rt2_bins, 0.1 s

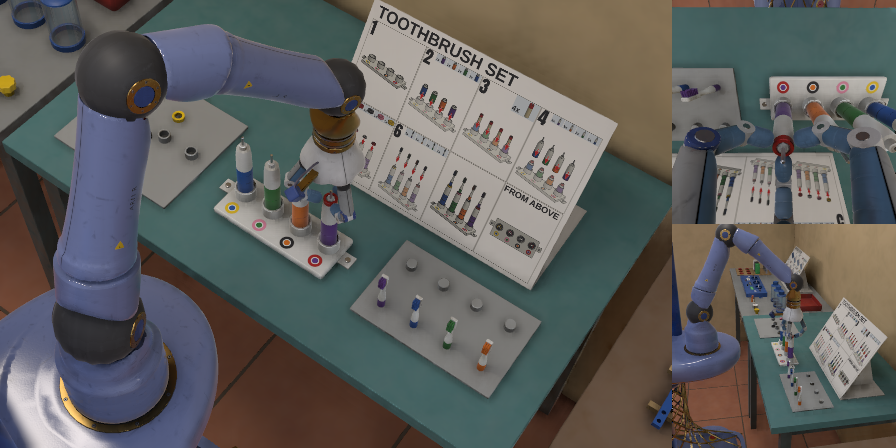R 446 -79 980, -1 0 -100, 50 86 0, 24, tips 0 -20 132, 17 10 132, -17 10 132. Base. Camera -285 -560 2186, 48 31 -82, 58 -81 4

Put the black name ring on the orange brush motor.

0 128 128 128 128 128 128 199 128 128 128 129 128 129 128 128 128 128 128 128
